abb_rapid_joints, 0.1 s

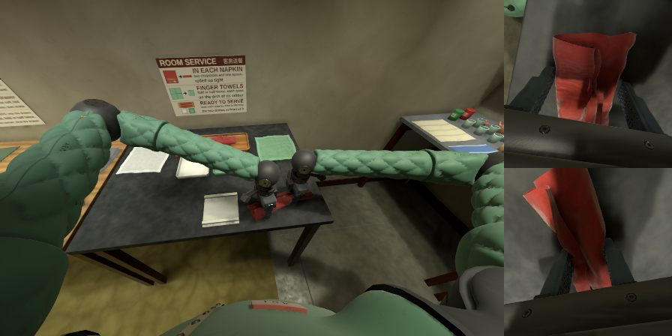R joints 68 61 -91 131 68 -82 -22, 537 -244 815, 0 0 -100, -100 -7 0, 37. L joints 88 16 -111 121 76 -73 30, 498 -104 816, 0 0 -100, 98 21 0, 78. Torso joints 672. Base. Head -7 46. Camera 143 -14 1432, 69 -8 -72, -12 -99 0
T_ROB_R: MoveAbsJ [68.0,61.2,-91.0,131.3,68.2,-82.0,-22.5], vmax, fine, tool0;
T_ROB_R: g_MoveTo 36.7;
T_ROB_L: MoveAbsJ [87.6,16.3,-111.3,121.3,75.6,-72.6,29.8], vmax, fine, tool0;
T_ROB_L: g_MoveTo 78.5;
Set_torso [672.2];
Set_base [0.0,0.0,0.0];
Set_head [-7.0,45.8];

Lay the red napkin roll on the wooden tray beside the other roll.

T_ROB_R: MoveAbsJ [68.1,61.2,-91.1,131.4,68.0,-81.9,-23.8], vmax, fine, tool0;
T_ROB_R: g_MoveTo 32.2;
T_ROB_L: MoveAbsJ [87.5,16.5,-111.3,121.2,75.4,-72.4,29.6], vmax, fine, tool0;
T_ROB_L: g_MoveTo 74.0;
Set_base [0.1,0.2,0.0];
